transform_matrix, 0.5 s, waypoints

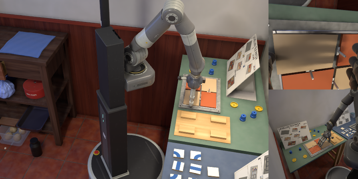R 401 -144 61, 14 20 -97, 56 79 24, 152, tips 0 -92 175, 30 88 178, 0 88 178, -30 88 178. Base. Camera -595 -1476 1390, 31 71 -63, 92 -40 1
matrix: -0.813 0.564 0.142 0.401 0.582 0.789 0.198 -0.144 -0.001 0.244 -0.970 0.061; gripper: 0.152; thumb: 0.000 -0.092 0.175; index: 0.030 0.088 0.178; middle: 0.000 0.088 0.178; ring: -0.030 0.088 0.178
base: 0.000 0.000 0.000

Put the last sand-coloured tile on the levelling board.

matrix: -0.813 0.563 0.145 0.405 0.582 0.789 0.199 -0.139 -0.002 0.246 -0.969 0.060; thumb: 0.000 -0.090 0.176; middle: 0.000 0.087 0.178
